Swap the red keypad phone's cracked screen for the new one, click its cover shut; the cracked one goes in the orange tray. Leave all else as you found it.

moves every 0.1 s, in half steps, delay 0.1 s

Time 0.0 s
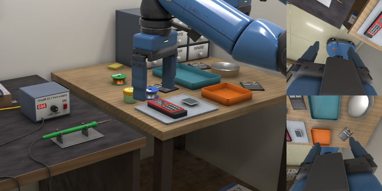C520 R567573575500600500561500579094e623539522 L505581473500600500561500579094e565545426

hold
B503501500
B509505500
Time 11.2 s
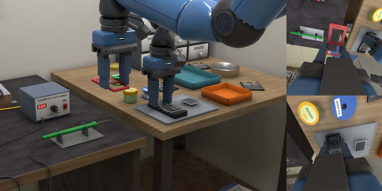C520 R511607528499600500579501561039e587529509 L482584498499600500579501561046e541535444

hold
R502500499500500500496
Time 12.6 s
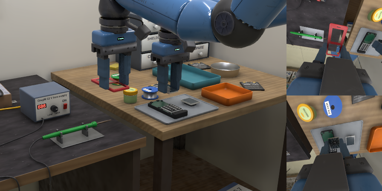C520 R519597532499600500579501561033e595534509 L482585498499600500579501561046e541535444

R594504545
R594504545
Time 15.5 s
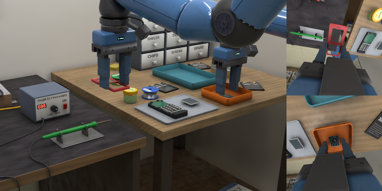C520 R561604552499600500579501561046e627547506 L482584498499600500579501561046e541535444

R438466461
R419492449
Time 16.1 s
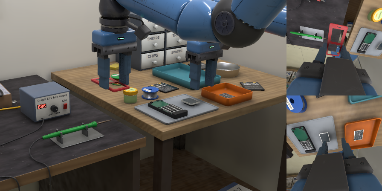C520 R539598538500600500579500561046e613543508 L482585498499600500579501561046e541535444

R483508488
hold
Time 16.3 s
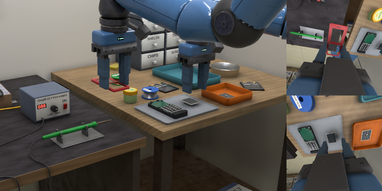C520 R534600535500600500579500561046e610542508 L482585498499600500579501561046e541535444

hold
hold
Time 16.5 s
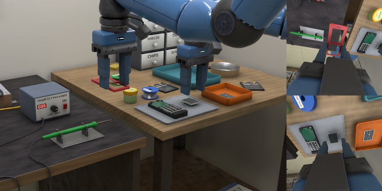C520 R534600535499600500579501561046e609542508 L482584498499600500579501561046e541535444

R496516502500502500496
R493532503
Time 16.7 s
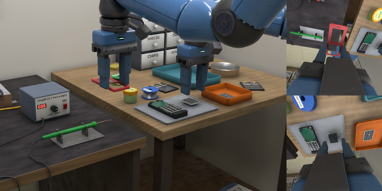C520 R534600535499600500579501561046e610542508 L482584498499600500579501561046e541535444

R495532503
R498526501
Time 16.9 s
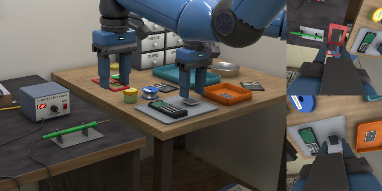C520 R533604535499600500580501560046e608542508 L482584498499600500579501561046e541535444

R500514500
hold
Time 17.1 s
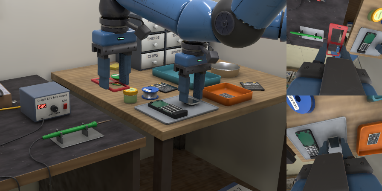C520 R533607535499600500580501560042e608541508 L482585498499600500579501561046e541535444

hold
R502500499500500500496
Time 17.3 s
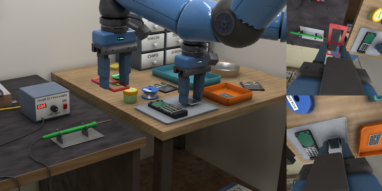C520 R533607535499600500580501560042e608541508 L482584498499600500579501561046e541535444

hold
R500498500500500500496
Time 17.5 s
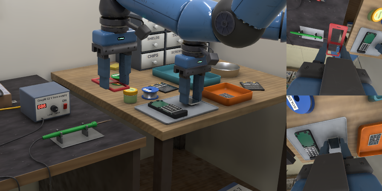C520 R533607535499600500580501560038e608541508 L482584498499600500579501561046e541535444

R500498500
R500500500500500500496
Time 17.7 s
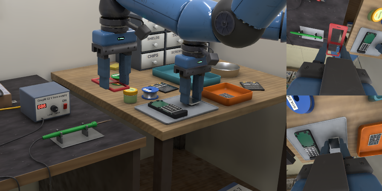C520 R533607535499600500580501560034e608541508 L482584498499600500579501561046e541535444

hold
R500500500500500500496
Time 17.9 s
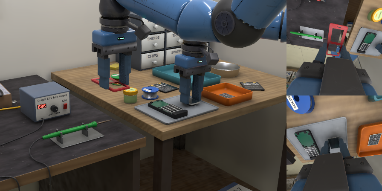C520 R533607535499600500580501560033e608541508 L482584498499600500579501561046e541535444

hold
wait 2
R499480498
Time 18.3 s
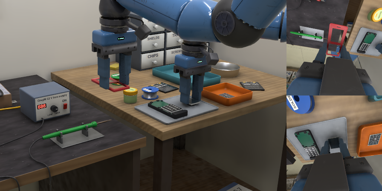C520 R533607535499600500580501560033e608541508 L482584498499600500579501561046e541535444

R491464495
R458470486
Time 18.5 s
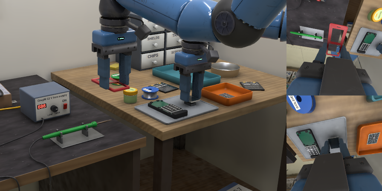C520 R532604535499600500580501560033e608542508 L482585498499600500579501561046e541535444

R426484475500498500500
R413494470
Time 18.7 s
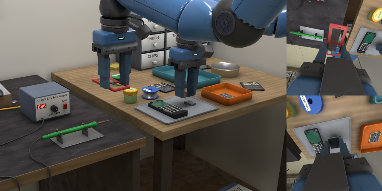C520 R526602533499600500580501561033e605540508 L482584498499600500579501561046e541535444

R418502472
R446514483
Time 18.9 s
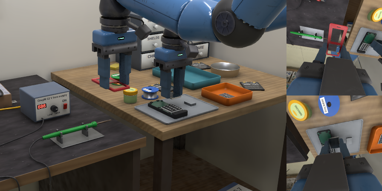C520 R517602530500600500579500561033e596535509 L482584498499600500579501561046e541535444

R477522493
R494516496
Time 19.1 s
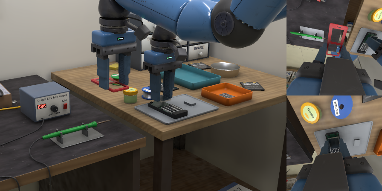C520 R512604528500600500579500561033e589530509 L482585498499600500579501561046e541535444

hold
hold
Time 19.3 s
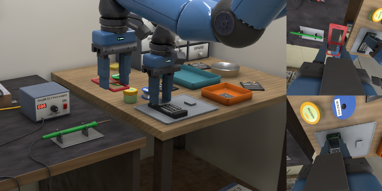C520 R511605528499600500579501561033e588529509 L482584498499600500579501561046e541535444

hold
R500502500502500499500
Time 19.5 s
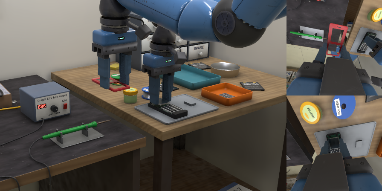C520 R511605528499600500579501561033e588529509 L482584498499600500579501561046e541535444

R501506502
R500506500
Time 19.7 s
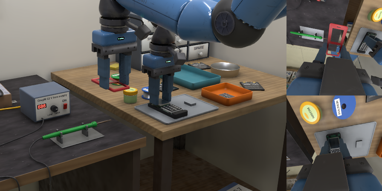C520 R511606528499600501579500561033e588529509 L482585498499600500579501561046e541535444

R500506500
hold
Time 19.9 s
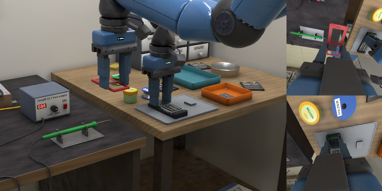C520 R511606528499600501579500561033e587529509 L482584498499600500579501561046e541535444

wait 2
R502502499
R502502499502500499511
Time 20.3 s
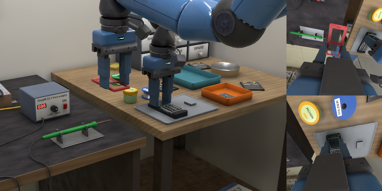C520 R511607528499600501579500561033e587529509 L482584498499600500579501561046e541535444

R500502500
R500500500500500500500
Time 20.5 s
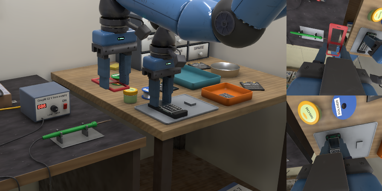C520 R511607528499600501579500561033e587529509 L482584498499600500579501561046e541535444

hold
hold
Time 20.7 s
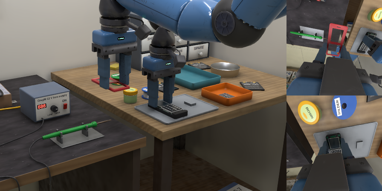C520 R511607528500600501579499561044e587529509 L482584498499600500579501561046e541535444

R500500500
hold
hold
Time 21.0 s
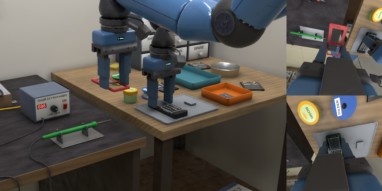C520 R511607528500600501579500561044e587529509 L482584498499600500579501561046e541535444

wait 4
R500488500
R502472499
